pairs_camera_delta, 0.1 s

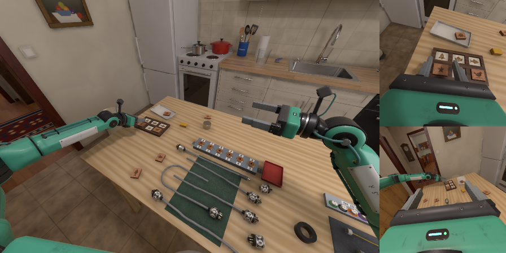R 197 -46 436, -83 -31 47, 56 -47 68, 110. L -308 -48 841, 38 -8 92, 89 29 -34, 52. Camera 572, 0 -76 -65

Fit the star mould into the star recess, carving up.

R: position x=+0 y=+0 z=+0 rotation rx=+0.1 ry=+0.0 rz=+0.0 | L: position x=+0 y=+3 z=+2
